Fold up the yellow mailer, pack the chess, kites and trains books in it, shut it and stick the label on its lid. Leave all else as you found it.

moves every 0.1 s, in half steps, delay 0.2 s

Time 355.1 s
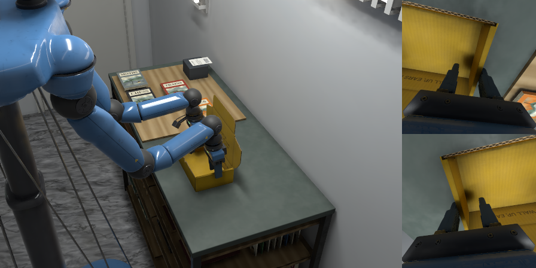C536 R513784572510599503464500593043e448726517 L494784621509600503463500593043e412730598

R456448480 L454448482
R416478466 L414480466
R395492457 L394492459
R398492460 L398492460
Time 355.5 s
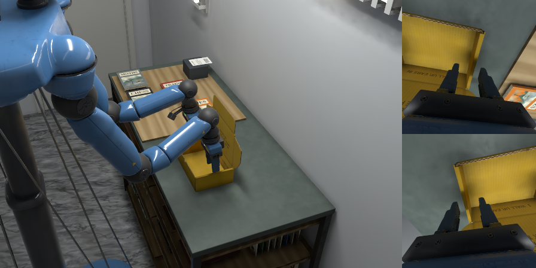C536 R507774569510599504464500593043e445728514 L488774619509599503463500593043e409731597

R437496473 L439494474
L481500491
R502506500
hold
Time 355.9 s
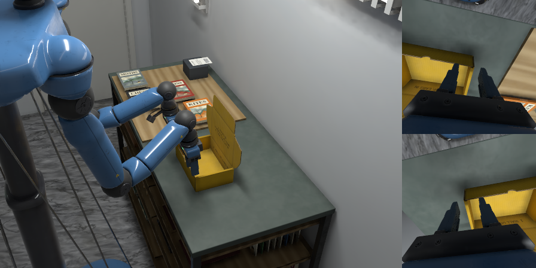C536 R490772562510599504464500593043e432734504 L470772612510599504463500593043e391736592

L504502501500500500500
hold
R492496497
R492496497
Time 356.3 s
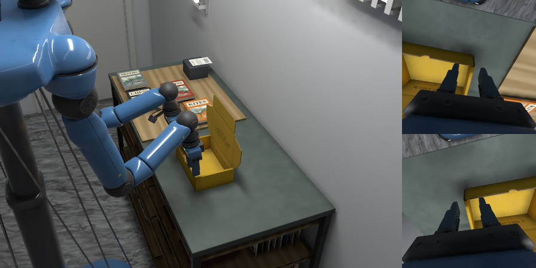C536 R491773563509599504464500593043e432735504 L472773613510599503463500593043e391736592

R496498499 L498500500
R500500500
hold
hold
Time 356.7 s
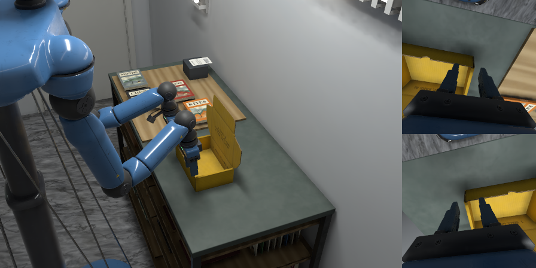C536 R490773562510599504464500593043e431735504 L471773613510599504463500593043e391736592

hold
B501504500
B502511500
B504521500
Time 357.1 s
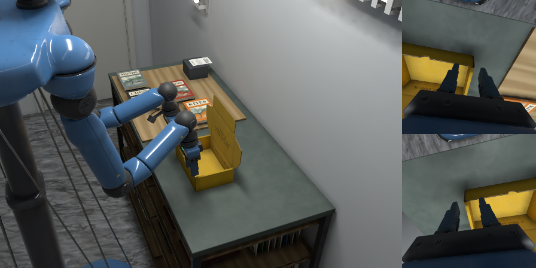C536 R490773562510599504464500593043e431735504 L471773613510599504463500593043e391736592

B506530500
B508539500
B509546500
B511552499
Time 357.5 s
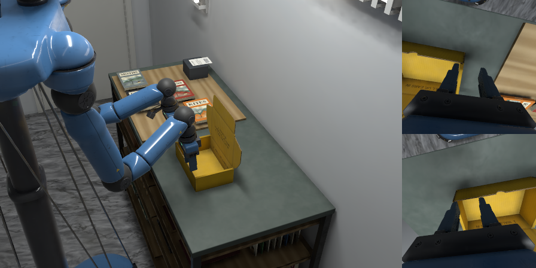C536 R488773572509599504464500593043e430735512 L469773622510599504463500593043e389736600

B512556499
B512560500
B512562500
B513564499
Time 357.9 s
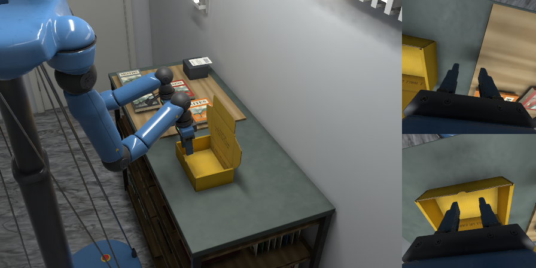C536 R484773596510599504464500593043e426735535 L465773647510599504463500593043e385736623

B513563499
B512562500
B512559500
B511555500
